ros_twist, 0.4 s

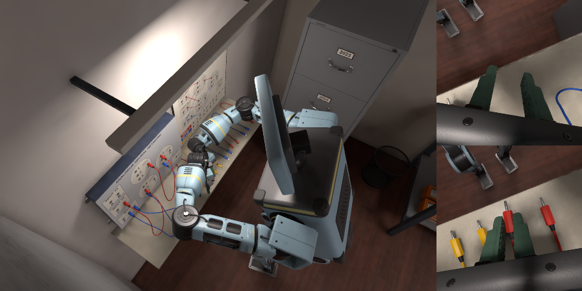R 448 -45 35, -45 17 -88, 34 94 1, 11. L 436 80 101, -23 24 -94, 72 70 1, 33. Base. Camera 184 550 1346, 19 -50 -84, -93 -37 1

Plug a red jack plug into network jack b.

right_twist: {linear: {x: -0.054, y: -0.138, z: 0.037}, angular: {x: 0.01, y: 0.03, z: -0.11}}
right_gripper: {position: 0.000}
left_twist: {linear: {x: 0.030, y: -0.104, z: -0.074}, angular: {x: 0.13, y: 0.13, z: 0.08}}
left_gripper: {position: 0.033}
cmd_vel: {linear: {x: 0.000, y: 0.000}, angular: {z: 0.000}}
